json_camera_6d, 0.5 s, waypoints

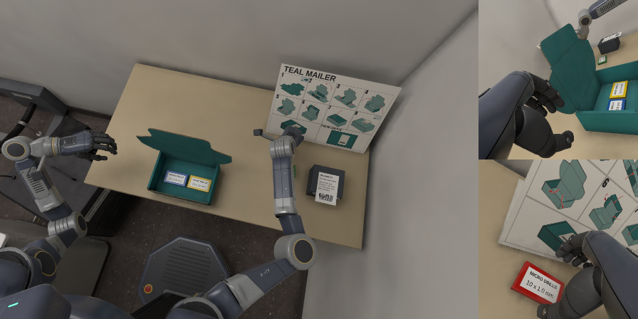R 182 -67 1045, 1 30 95, 53 -81 25, 73, tips 15 3 124, 21 91 125, 4 91 125, -13 92 122, -27 89 109. L -446 -18 891, 52 27 81, -81 46 36, 35, tips 15 -21 124, 21 -72 125, 4 -72 125, -13 -73 122, -27 -75 109. Base. Camera 1883, 0 -32 -95
{"right": {"position": [0.182, -0.067, 1.045], "rotation": [-0.849, -0.501, 0.165, 0.528, -0.810, 0.254], "gripper": 0.073, "thumb": [0.015, 0.003, 0.124], "index": [0.021, 0.091, 0.125], "middle": [0.004, 0.091, 0.125], "ring": [-0.013, 0.092, 0.122], "little": [-0.027, 0.089, 0.109]}, "left": {"position": [-0.446, -0.018, 0.891], "rotation": [0.278, 0.843, -0.461, -0.808, 0.465, 0.361], "gripper": 0.035, "thumb": [0.015, -0.021, 0.124], "index": [0.021, -0.072, 0.125], "middle": [0.004, -0.072, 0.125], "ring": [-0.013, -0.073, 0.122], "little": [-0.027, -0.075, 0.109]}, "base": [0.000, 0.000, 0.000]}

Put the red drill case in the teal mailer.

{"right": {"position": [0.180, -0.051, 1.094], "rotation": [-0.854, -0.494, 0.163, 0.520, -0.817, 0.249], "gripper": 0.074, "thumb": [0.015, 0.003, 0.124], "index": [0.021, 0.091, 0.125], "middle": [0.004, 0.090, 0.125], "ring": [-0.013, 0.091, 0.122], "little": [-0.028, 0.093, 0.108]}, "left": {"position": [-0.446, -0.017, 0.890], "rotation": [0.278, 0.844, -0.459, -0.808, 0.464, 0.362], "gripper": 0.036, "thumb": [0.015, -0.022, 0.124], "index": [0.021, -0.072, 0.125], "middle": [0.004, -0.071, 0.124], "ring": [-0.013, -0.072, 0.122], "little": [-0.027, -0.074, 0.109]}, "base": [0.000, 0.000, 0.000]}
